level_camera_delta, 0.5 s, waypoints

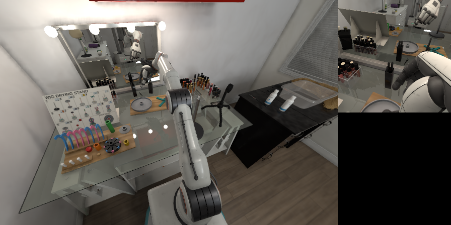R -235 476 853, -47 87 -17, -35 -1 94, 31, tips 21 30 176, 21 103 178, 9 62 106, -14 57 94, -30 55 84. Base. Camera 712, 0 69 72, 100 0 0

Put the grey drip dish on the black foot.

R494676497500500500501t500500500i500500500m500500500r500500500l500500500 B500500500
